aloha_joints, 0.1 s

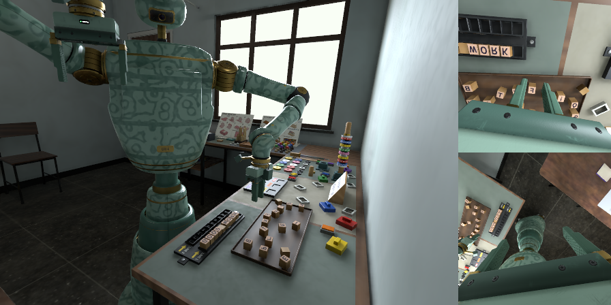R joints 124 39 -95 113 -102 115 -144, 385 -147 469, 0 0 -100, 0 -100 0, 110. L joints 60 72 -100 124 73 -73 -62, 283 322 88, 0 0 -100, -58 82 0, 31. Torso joints 383. Base. Camera 965 6 437, -93 27 -24, 27 96 4
[1.042, 1.256, -1.752, 2.163, 1.282, -1.279, -1.080, 0.28, 2.163, 0.680, -1.659, 1.974, -1.778, 2.000, -2.512, 1.00, 0.383, 0.000, 0.000, 0.000]

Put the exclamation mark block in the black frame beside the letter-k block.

[1.022, 1.312, -1.722, 2.143, 1.312, -1.248, -0.826, 0.28, 2.163, 0.680, -1.659, 1.974, -1.778, 2.000, -2.512, 1.00, 0.383, 0.000, 0.000, 0.000]
